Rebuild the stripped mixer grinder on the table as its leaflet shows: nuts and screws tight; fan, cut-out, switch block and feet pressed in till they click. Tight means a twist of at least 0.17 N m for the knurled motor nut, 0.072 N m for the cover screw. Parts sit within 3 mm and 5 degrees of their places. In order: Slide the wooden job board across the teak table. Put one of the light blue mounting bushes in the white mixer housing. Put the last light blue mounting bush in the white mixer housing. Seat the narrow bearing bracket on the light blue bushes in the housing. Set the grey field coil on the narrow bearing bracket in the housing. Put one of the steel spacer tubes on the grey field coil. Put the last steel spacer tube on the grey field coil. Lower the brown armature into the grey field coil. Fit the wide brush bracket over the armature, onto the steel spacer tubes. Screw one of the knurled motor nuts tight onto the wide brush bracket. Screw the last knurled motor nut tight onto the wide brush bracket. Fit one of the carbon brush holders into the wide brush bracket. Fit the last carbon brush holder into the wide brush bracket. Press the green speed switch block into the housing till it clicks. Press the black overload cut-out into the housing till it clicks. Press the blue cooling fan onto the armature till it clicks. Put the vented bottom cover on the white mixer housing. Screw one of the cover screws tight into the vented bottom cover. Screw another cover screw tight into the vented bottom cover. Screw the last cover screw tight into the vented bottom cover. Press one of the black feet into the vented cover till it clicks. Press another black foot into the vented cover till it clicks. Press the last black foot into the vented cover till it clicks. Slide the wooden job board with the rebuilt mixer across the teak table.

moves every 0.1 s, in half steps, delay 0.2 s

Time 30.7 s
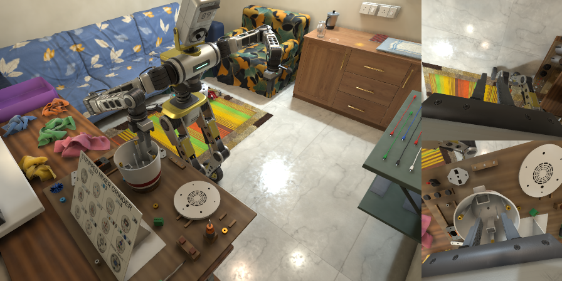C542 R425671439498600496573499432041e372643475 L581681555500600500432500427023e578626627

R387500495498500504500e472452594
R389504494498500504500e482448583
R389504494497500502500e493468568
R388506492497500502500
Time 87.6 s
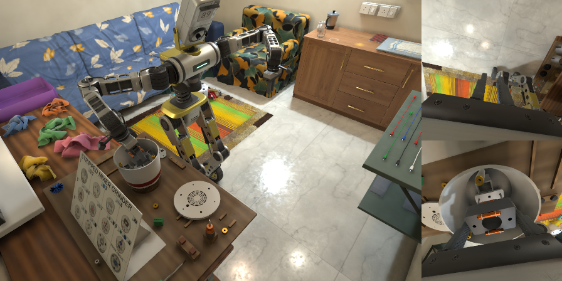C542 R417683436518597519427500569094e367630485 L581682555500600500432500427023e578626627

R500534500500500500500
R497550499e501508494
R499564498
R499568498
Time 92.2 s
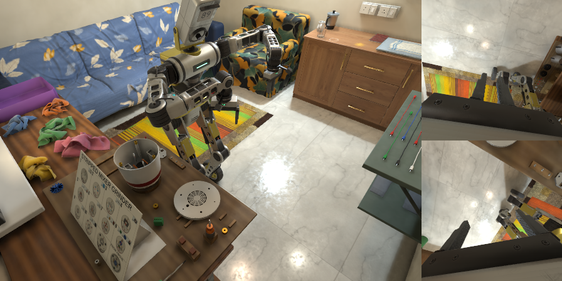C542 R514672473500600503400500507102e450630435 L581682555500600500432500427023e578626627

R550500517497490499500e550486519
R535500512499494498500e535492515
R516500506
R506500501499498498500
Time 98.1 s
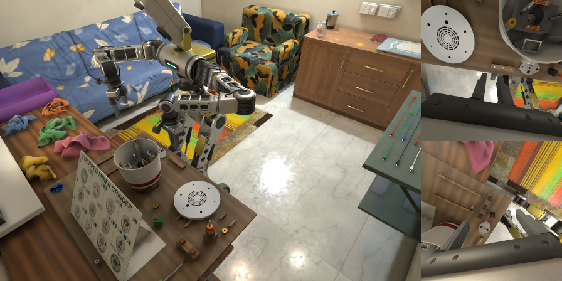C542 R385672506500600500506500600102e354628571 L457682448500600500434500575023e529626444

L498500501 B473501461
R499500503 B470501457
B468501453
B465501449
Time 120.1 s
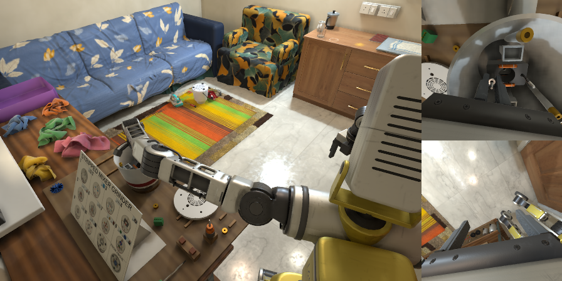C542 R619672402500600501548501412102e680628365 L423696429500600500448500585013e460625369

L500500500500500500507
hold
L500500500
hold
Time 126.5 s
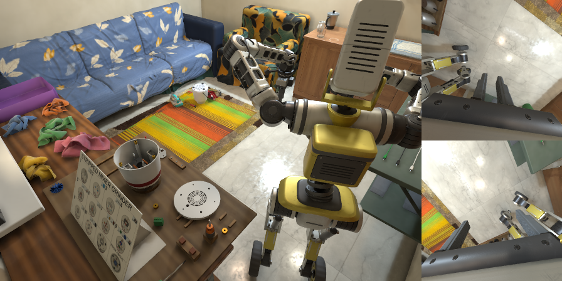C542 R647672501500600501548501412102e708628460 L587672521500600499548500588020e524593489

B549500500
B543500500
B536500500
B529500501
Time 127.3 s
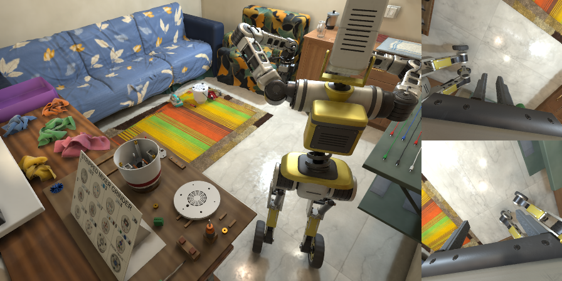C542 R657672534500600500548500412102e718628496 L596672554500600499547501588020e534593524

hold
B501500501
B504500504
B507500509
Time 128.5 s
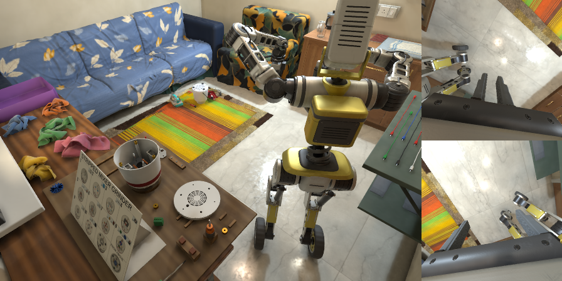C542 R648671549500600501558501419102e714628517 L585671562500600500536500593020e528593526

B531501550
B533501554
B535502558
B537503562
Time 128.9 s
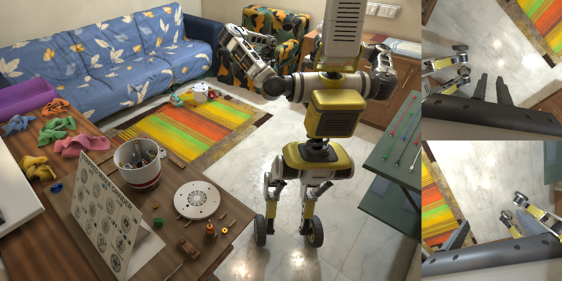C542 R633671567500600500571501429102e702628549 L569671569500600500521500598020e518593524

B540503565
B542502568
B544502571
L499500498 B545503574
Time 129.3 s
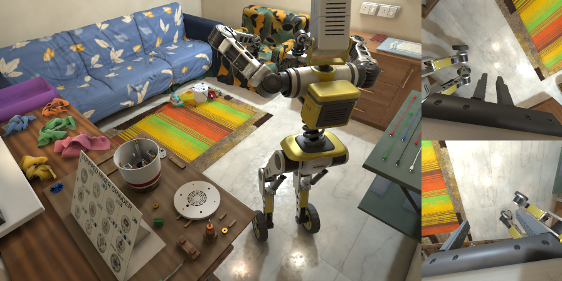C542 R614671582500600500581501442102e689628572 L551671574500600500504500600020e510593522

R497500499 B547504577
B548504579
B549504581
B550504583
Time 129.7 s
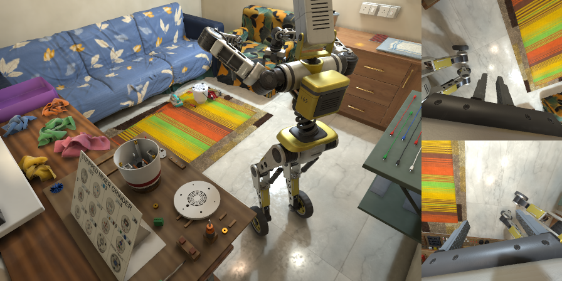C542 R586671598500600500592501462102e662628604 L527671576500600500482500598020e498593516

B552504584
B553504585
B553504587
B553504588
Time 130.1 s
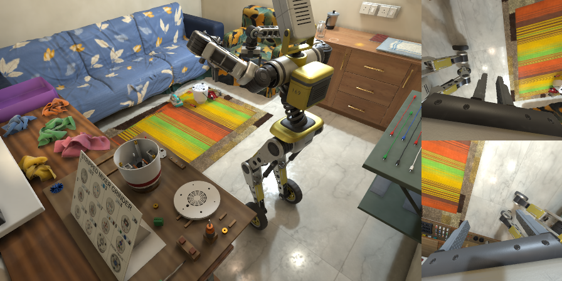C542 R552672608500600500599500486102e624628632 L500671572500600500458500591020e487593506

B553504588
B554504588
B554504588
B554505588
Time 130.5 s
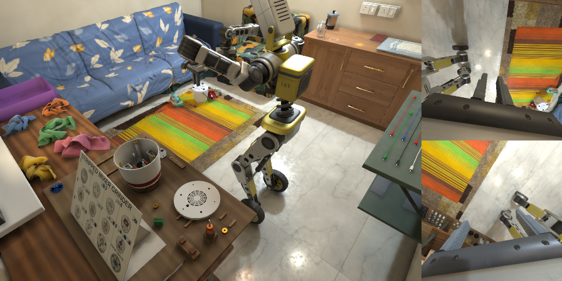C542 R515672609500600500599500512102e578628650 L474671560501600500436500577020e478593494

B553505588
B553504587
B552504585
B551504584
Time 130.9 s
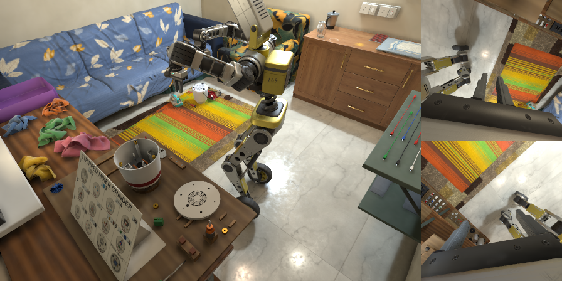C542 R478672599500600500593500537102e528628656 L451671542501600500418500558020e473593479

B550504583
B549503581
B548503578
B547503576
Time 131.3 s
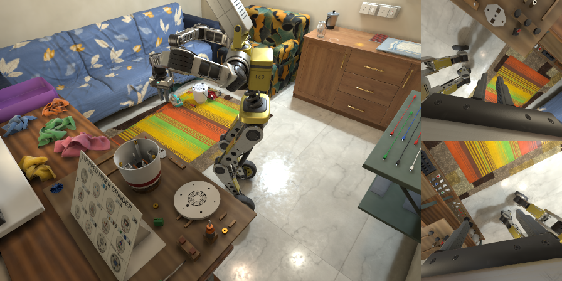C542 R447672582500600500581500559102e481628649 L435671520500600500407500536020e472593464

B545503573
B543503571
B541503568
L500500500 B539502565
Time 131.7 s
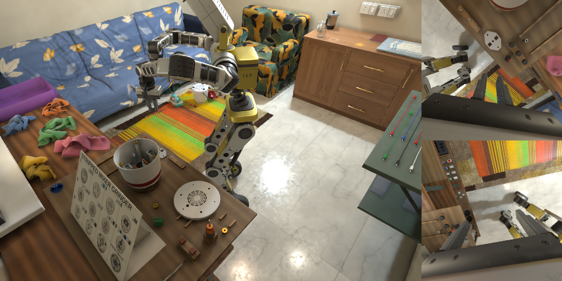C542 R423672561500600500565500576102e440628633 L425672497500600500401500514020e474593451

B537502561
B535502557
B533502553
L500500500 B531501549
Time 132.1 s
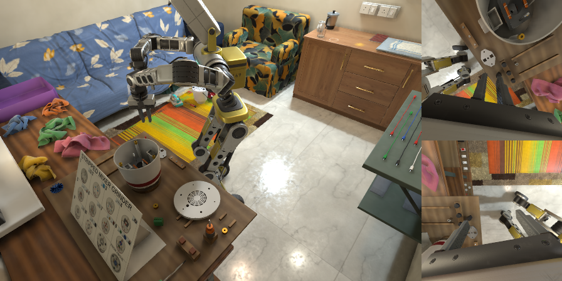C542 R407672539500600500550500587102e410628613 L421671477500600500400500495020e478593440

B528501545
R499500503 B525501541
B522501537
B520500533
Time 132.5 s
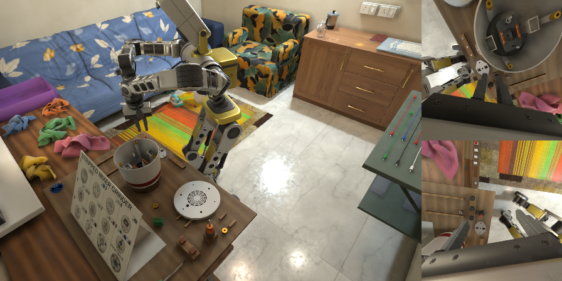C542 R398672520500600500537500593102e389628593 L421672461500600500402500481020e482593432

B517500528
L498500501 B514500523
B511500518
L499500503 B508500513
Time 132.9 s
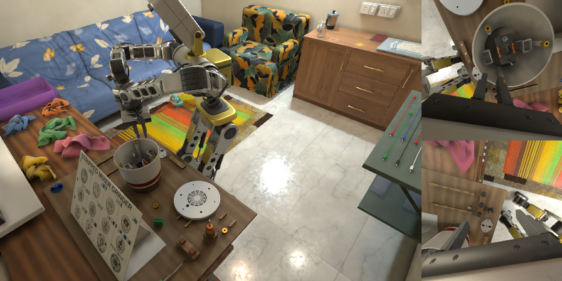C542 R393672507500600500527500596102e375628576 L422672450500600500404500471020e486593427

B505500508
hold
hold
hold
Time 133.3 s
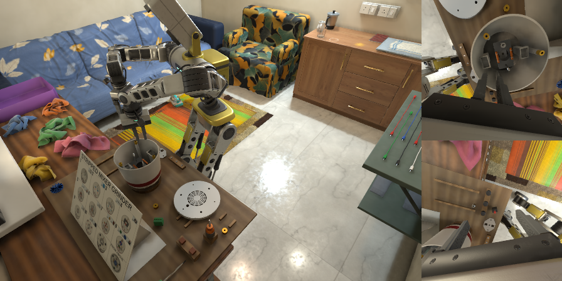C542 R392672503500600500525500597102e373628572 L422672447500600501405500468020e487593426

L511494478
L524488454
L539482430
L548480414
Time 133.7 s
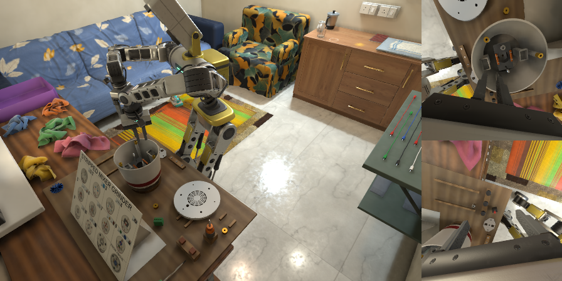C542 R392672503500600499525501597102e373628572 L424671444500600500405500468020e488593426

L550478407
L552476406
L552476406e560530488
L550478407e554532490
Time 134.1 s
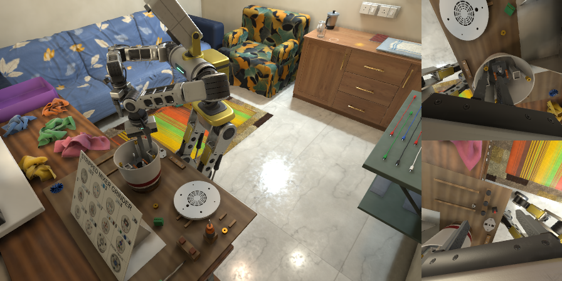C542 R392672503500600499525501597102e372628572 L434666426500600501405500468020e503597422

L544480419
L535484435
L525486451
L518492466
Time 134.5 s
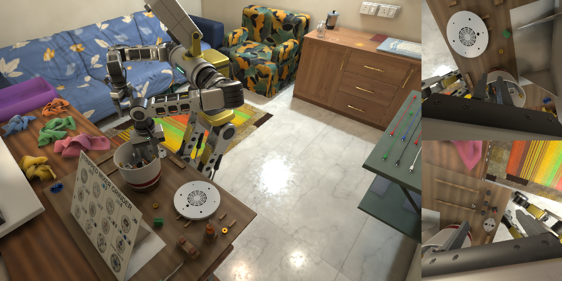C542 R392672503500600499525501597102e372628572 L444662408500600501405500468020e514603420

L509496482
hold
hold
hold
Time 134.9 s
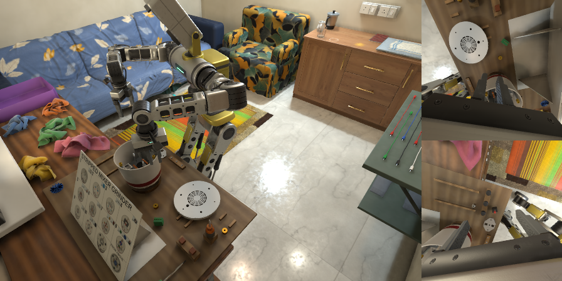C542 R392672503500600499525501597102e372628572 L447660402500600501405500468020e517604420

L500500500
L502500499
L505498497500498500500
L508496494500496500500
L512496492498494501500
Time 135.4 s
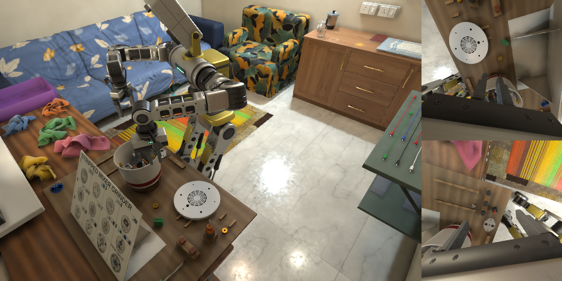C542 R392672503500600499525501597102e372628572 L447660402500600500405500468020e517604420

L514496488498494501500e512498504
L517496486498492501500e513494505
L520494486498492501500e519496506
L524494486498490501500e521500505
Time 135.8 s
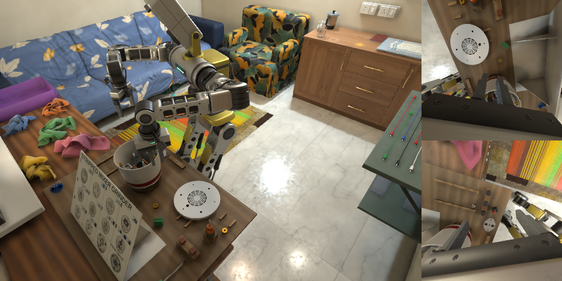C542 R392672503500600499525501597102e372628572 L450659400500600500407499464020e519605420

L526494485498488501500e523502506
L528494484499488503500e525502507
L529496482499488503500e527504508
L532498483499486503500e529508507
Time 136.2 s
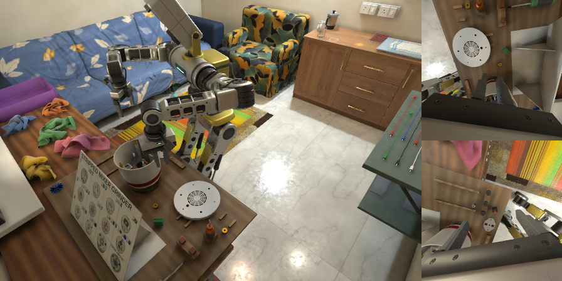C542 R392672503500600499525501597102e372628572 L455658397498600499410498457020e523605421

L535498483501484504500e529508507
L533502485501484504500e530510508
L531504486502486503500e527512508
L531506488503486505500e529518507
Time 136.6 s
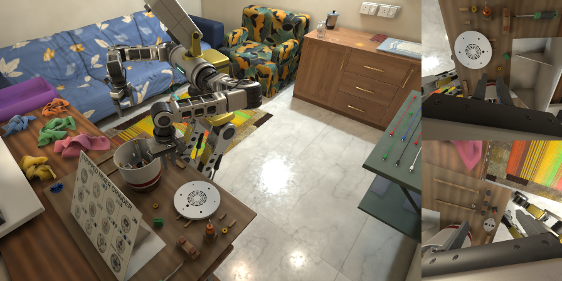C542 R392672503500600499525501597102e372628572 L463658393495600498416495446020e531607423

L530508491503486505500e529518507
L527512494506486505500e526520506
L524516496506486505500e523522506
L520518498506488505500e522528504
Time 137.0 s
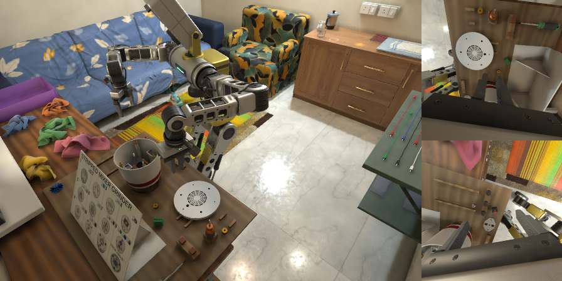C542 R392671503500600499525501597102e372628572 L468659391491600500421493439020e536610424

L514518500506490505500e519528504
L509520503507490507500e516530501
L502522506509490506500e512534499
L497524509509492506500e505532497
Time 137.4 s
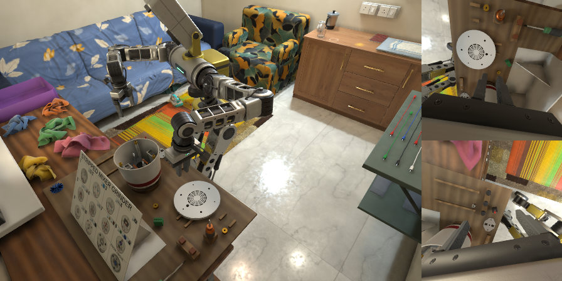C542 R392672503500600499525501597102e372628572 L472663390486599504427493432020e540615425

L492524510509496506500e502530496
L486520512509498506500e498532494
L480520514509498506500e494530492
L474518515506500505500e492530488
